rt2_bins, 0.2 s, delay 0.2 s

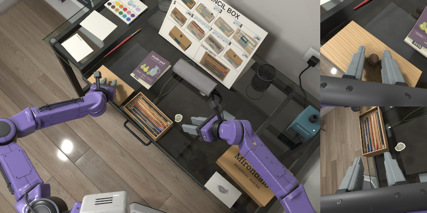R 508 -72 925, 14 73 -67, 85 -44 -30, 40. L 636 309 783, 76 10 -64, 13 -99 0, 33. Base. Camera 98 -81 2058, 36 11 -93, 31 -95 1

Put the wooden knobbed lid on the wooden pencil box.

0 128 128 128 128 128 128 146 128 128 128 128 128 128 254 128 128 128
